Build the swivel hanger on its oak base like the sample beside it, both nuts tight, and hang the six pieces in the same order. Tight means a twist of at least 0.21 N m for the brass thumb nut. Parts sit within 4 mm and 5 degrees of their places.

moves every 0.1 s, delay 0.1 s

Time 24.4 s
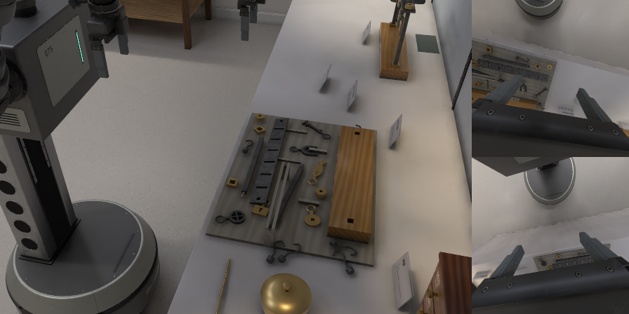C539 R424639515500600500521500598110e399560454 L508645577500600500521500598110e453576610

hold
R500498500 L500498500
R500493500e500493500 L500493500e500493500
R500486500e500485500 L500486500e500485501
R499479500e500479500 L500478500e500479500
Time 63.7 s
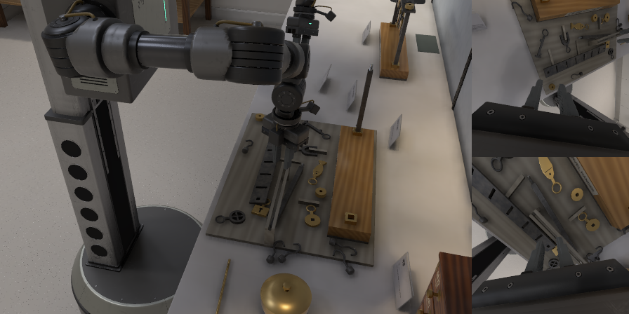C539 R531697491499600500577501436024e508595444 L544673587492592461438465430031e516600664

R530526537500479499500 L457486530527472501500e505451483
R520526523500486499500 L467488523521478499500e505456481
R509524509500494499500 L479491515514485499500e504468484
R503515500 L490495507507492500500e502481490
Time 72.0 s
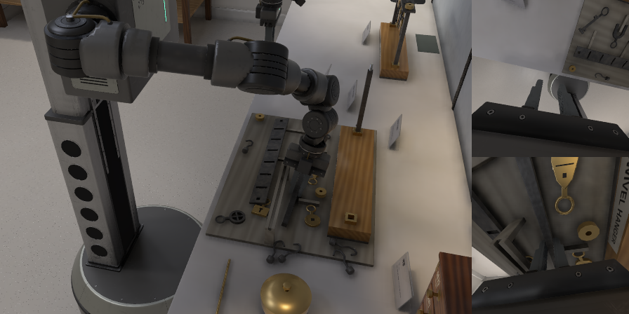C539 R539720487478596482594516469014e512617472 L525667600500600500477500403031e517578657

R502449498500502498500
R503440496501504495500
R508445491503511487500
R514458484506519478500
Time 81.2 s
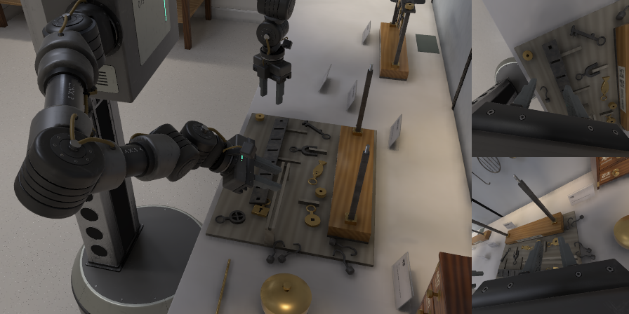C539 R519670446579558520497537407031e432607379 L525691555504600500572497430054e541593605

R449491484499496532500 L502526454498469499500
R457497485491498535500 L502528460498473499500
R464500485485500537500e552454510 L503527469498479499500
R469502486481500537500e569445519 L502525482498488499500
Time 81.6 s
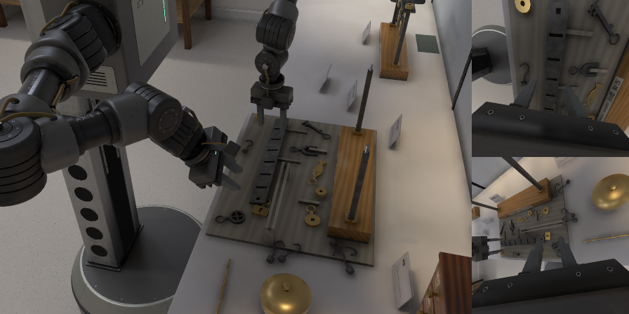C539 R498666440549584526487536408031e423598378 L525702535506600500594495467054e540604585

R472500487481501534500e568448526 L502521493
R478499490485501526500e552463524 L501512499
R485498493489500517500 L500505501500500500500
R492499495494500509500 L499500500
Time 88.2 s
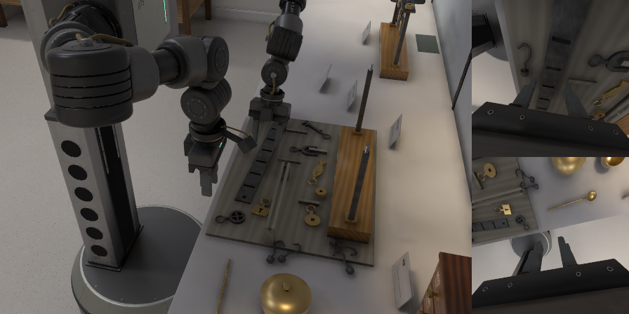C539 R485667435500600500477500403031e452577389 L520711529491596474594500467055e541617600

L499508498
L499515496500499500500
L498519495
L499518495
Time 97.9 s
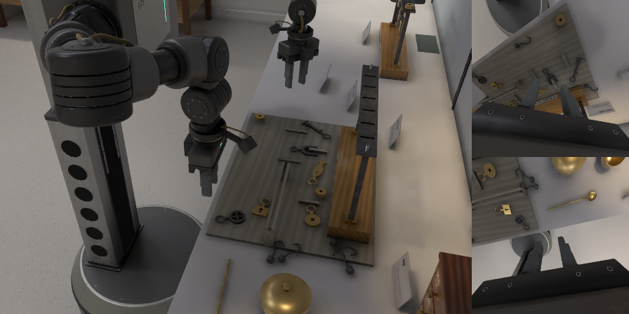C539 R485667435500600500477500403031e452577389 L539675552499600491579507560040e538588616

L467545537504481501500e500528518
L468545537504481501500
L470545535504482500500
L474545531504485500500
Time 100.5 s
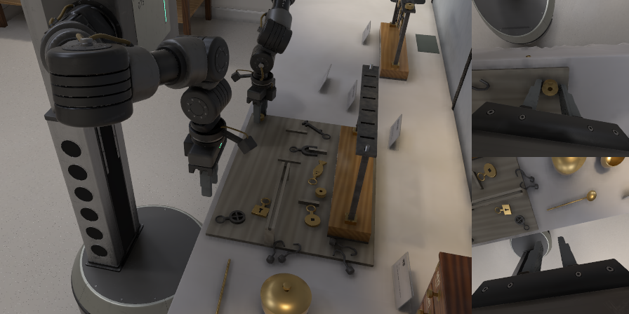C539 R485667435500600500477500403031e452577389 L518721576500600500548500588029e537621626

hold
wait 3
L501485499
L505468498500499500500
L516453493500497500500
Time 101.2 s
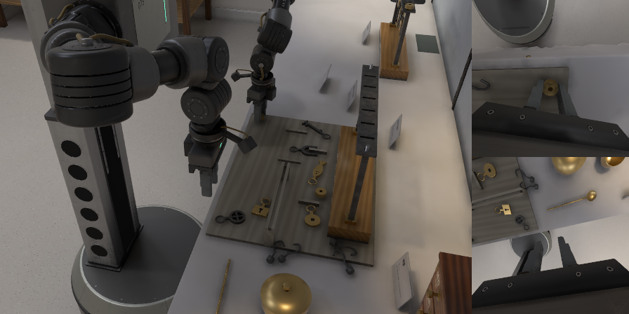C539 R486667435500600500477500403031e452577389 L518719576500600500548500588027e537620626

L528447489500495500500
L537446486500494500500
L542446484500494500500e500455492
L542448483501494500500e500454488
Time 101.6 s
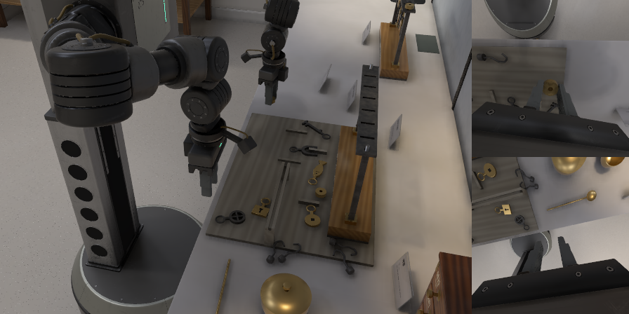C539 R485667435500600500477500403031e452577389 L528699572500600500542500591027e538604626

L543447483500494500500e497449484
L543449483500493500500e496456483
L545451482500492499500e496464481
L548454481500490500500e497469474
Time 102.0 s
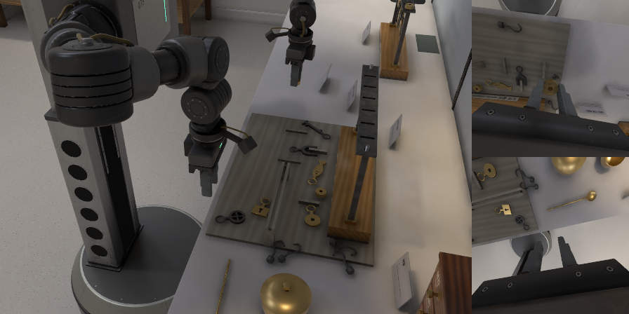C539 R485667435500600500477500403031e452577389 L545678565499600500534500594027e537586621

L550458480500488500500e496468466
L554461479500486499500e497474458
L555465478500485499500e499486451
L557469478500483499500e498491440
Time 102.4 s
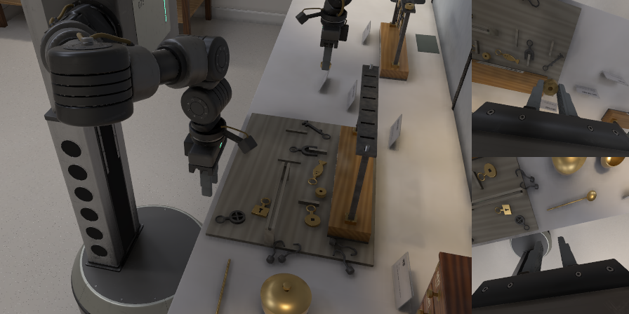C539 R486667435500600500477499403031e452577389 L565661557499600500519500598027e536574608

L557473479501482500500e493495426
L551477481501484499500e490504424
L542481484500487498500e491520427
L527493489e494524451
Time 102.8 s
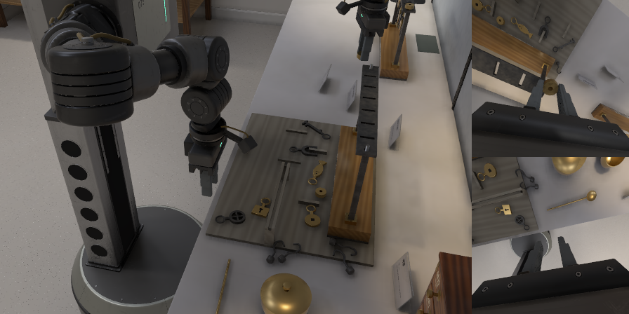C539 R486667435500600500477499403031e452577389 L587649548498600500495500600027e533572580

L514505494500497499500e498518476
L505509500e501510493
Le501505498
hold
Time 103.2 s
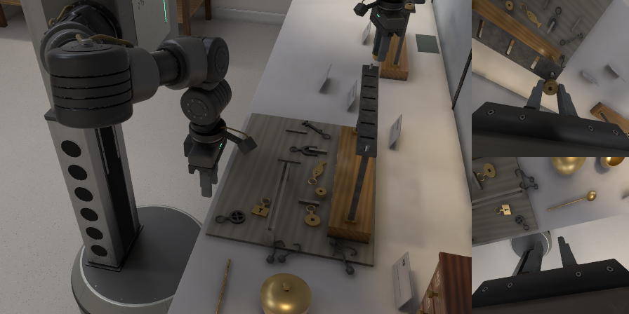C539 R486667435500600500477500403031e452577389 L594649545500600500489500599027e532579567

hold
hold
hold
hold
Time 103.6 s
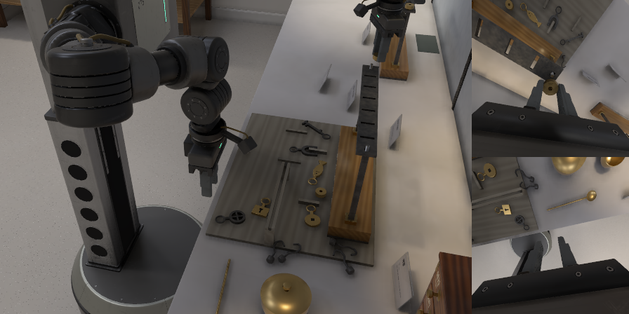C539 R485667435500600500477500403031e452577389 L594649545500600500489500599027e532580567

L495503500
L491505499
L491506499
L493506500
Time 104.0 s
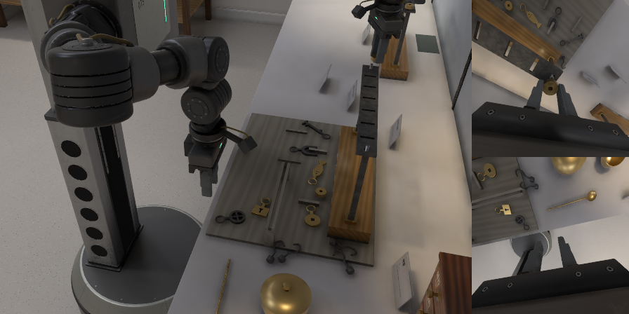C539 R486667435500600500477500403031e452577389 L593650545500600500489500599027e532579569

L496507500
L498507500
L499509500
L500511500
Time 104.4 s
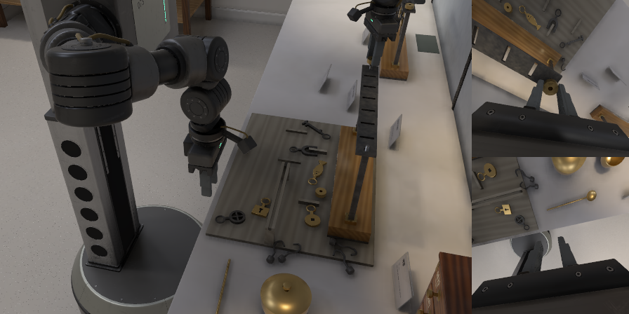C539 R485667435500600500477500403031e452577389 L591651545500600500488500599027e533578572

hold
hold
L502508500
L502504500
L503500501
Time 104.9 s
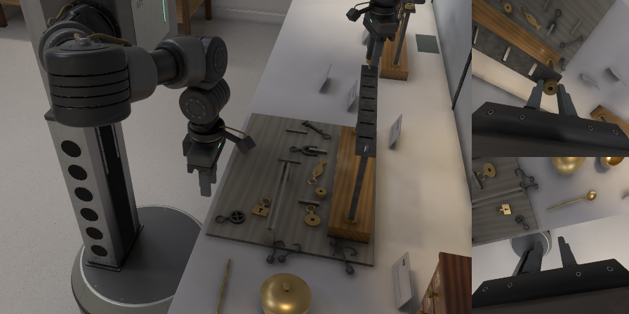C539 R485667435500600500477500403031e452577389 L590651545500600500488500599027e533578573

L505496501
L507493501
L508492501
L505495500
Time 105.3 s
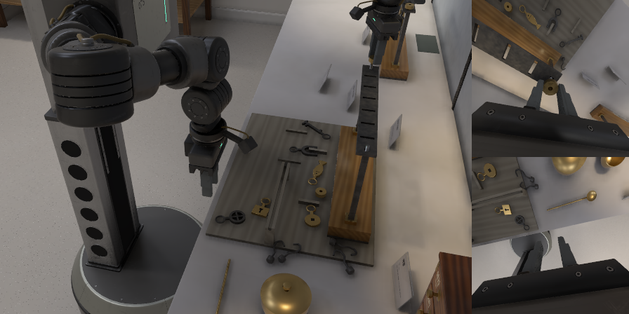C539 R486667435500600500477500403031e452577389 L592650545500600500488500599027e532579570

L503498500
hold
hold
hold
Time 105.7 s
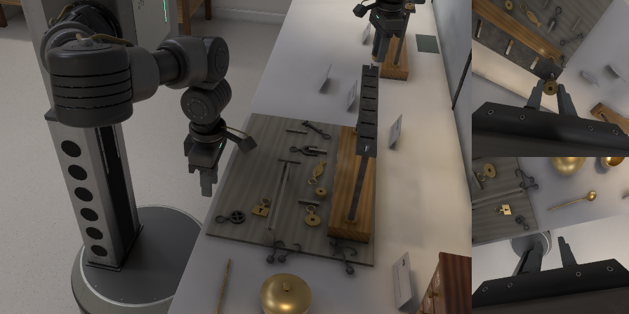C539 R486667435500600500477500403031e452577389 L594649545500600500489500599027e532580567

hold
L495503500
L492505500
L492505500
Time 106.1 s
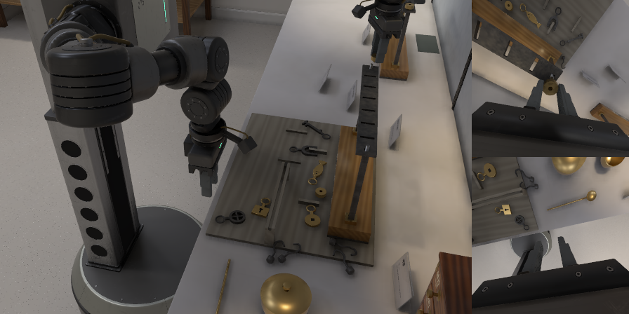C539 R485667435500600500477500403031e452577389 L593650545500600500489500599027e532580568

L494505501
L497506500
L499507500
L500508499
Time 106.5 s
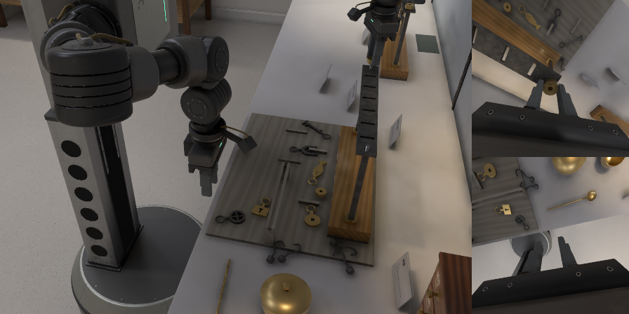C539 R485667435500600500477500403031e452577389 L591651545500600500488500599027e533579572

L500510500
L501511500
hold
hold
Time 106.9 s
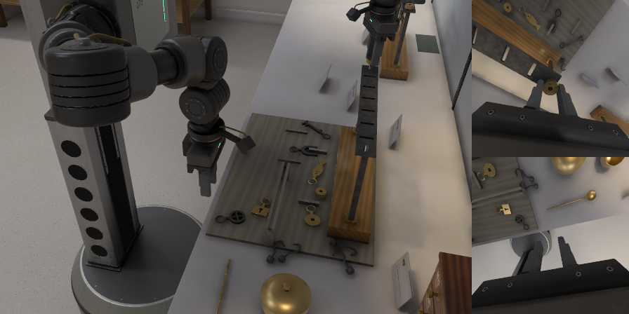C539 R485667435500600500477500403031e452577389 L591652545500600499488501599027e533579573

L501507500
L502503500
L503499500
L505495501
L506493501
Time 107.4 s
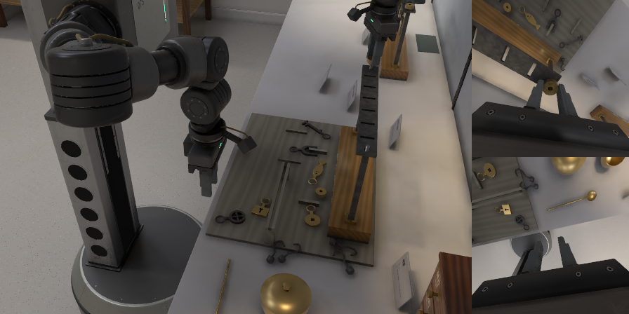C539 R485667435500600500477500403031e452577389 L591651545500600500488500599027e533579572

L507492501
L506495500
hold
hold
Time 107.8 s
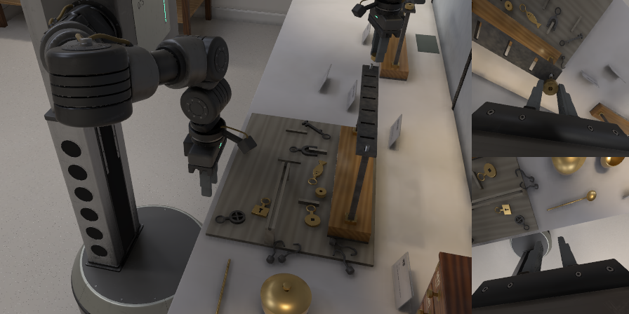C539 R485667435500600500477500403031e452577389 L594649545500600500489500599027e532581567

hold
hold
hold
hold
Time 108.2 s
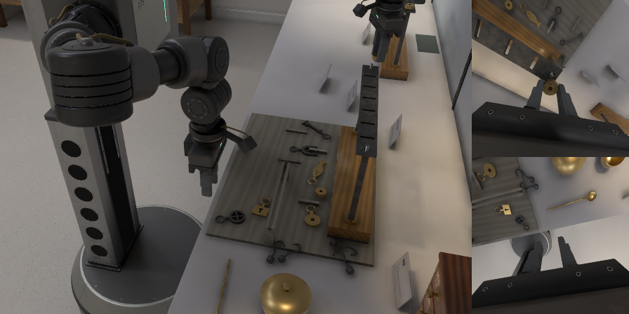C539 R485667435500600500477500403031e452577389 L594649545500600500489500599027e532581567

L496503500e501495507
L492505500e502491512
L492505500
L494505500
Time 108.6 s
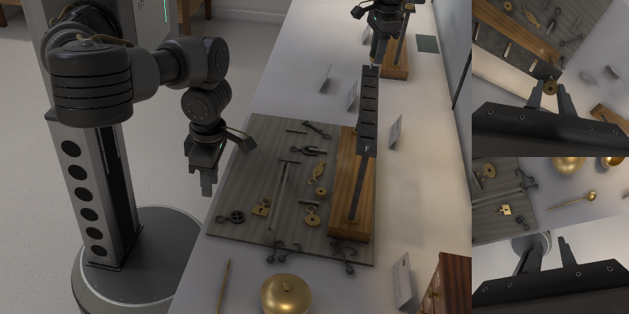C539 R486667435500600500477500403031e452577389 L592650545500600500489500599027e532579569

L497507499
L499507499
L500508500
L500510500
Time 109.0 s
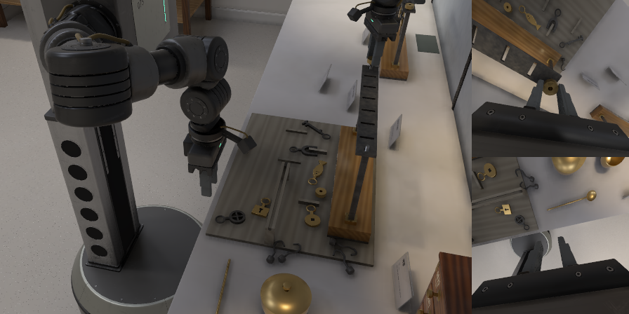C539 R485667435500600500477500403031e452577389 L591652545500600500489500599027e533579572

hold
hold
hold
L502507500
L502503500
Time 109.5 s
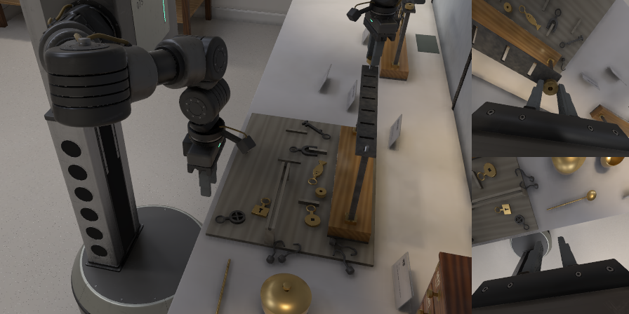C539 R485667435500600500477500403031e452577389 L591652545500600500488501599027e533579572

L503499501
L504495501
L506492501
L507492501
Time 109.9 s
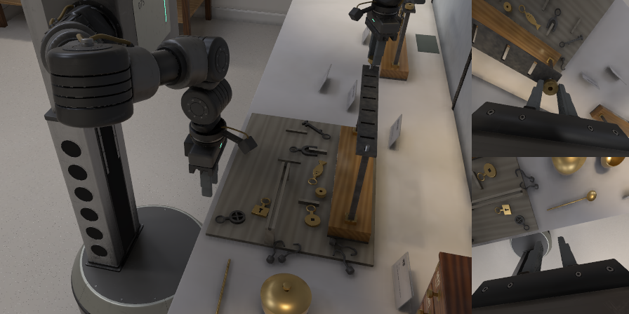C539 R486667435500600500477500403031e452577389 L592651545500600500489500599027e533579571

L505495500
L503498500
hold
hold
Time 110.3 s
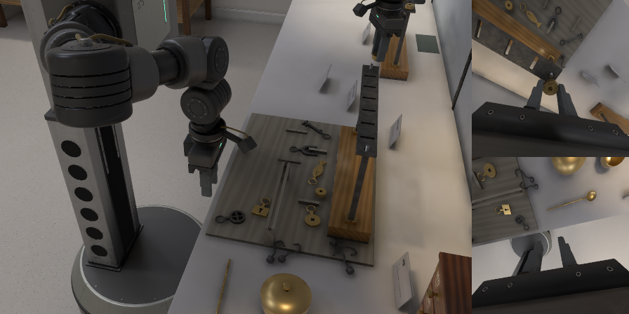C539 R485667435500600500477500403031e452577389 L594649545500600500489500599027e532580567

hold
hold
L496503500
L492505499
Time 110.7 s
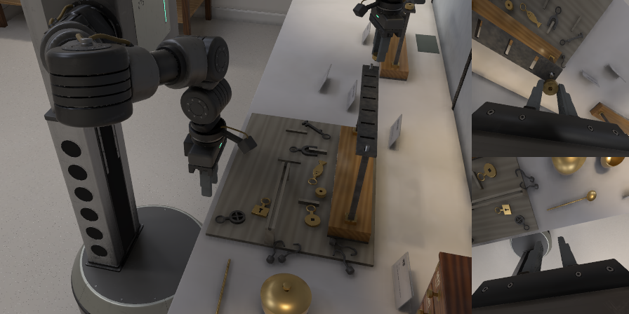C539 R485667435500600500477500403031e452577389 L594649545500600500489500599027e532580567

L491507499
L493506500
L496507500
L498506500
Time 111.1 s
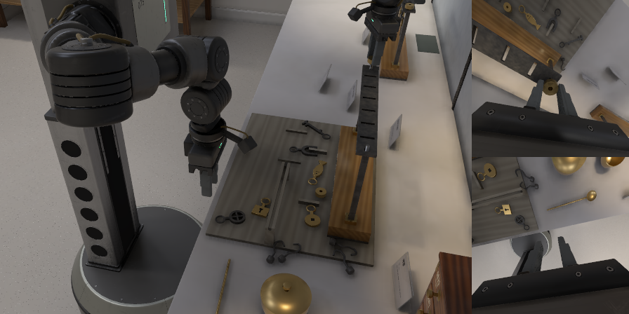C539 R485667435500600500477500403031e452577389 L591652545500600500489500599027e533579571

L499508499
L500511500
hold
hold
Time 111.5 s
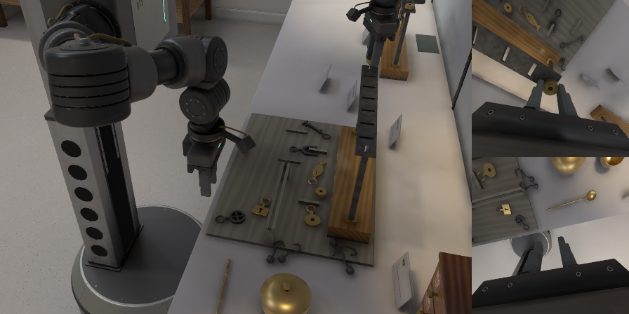C539 R485667435500600500477500403031e452577389 L591652545501600499488501599027e533579572

hold
L502507500
L502504500
L503499500
L504495501501500500500e497498492
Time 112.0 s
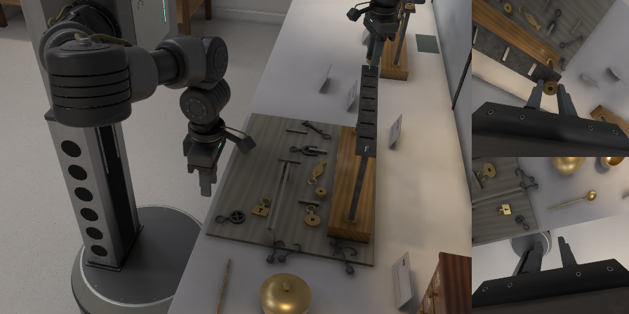C539 R485667435500600500477500403031e452577389 L591652545500600500489500599027e533579572

L506493501e496500487
L508492501
hold
L503498500
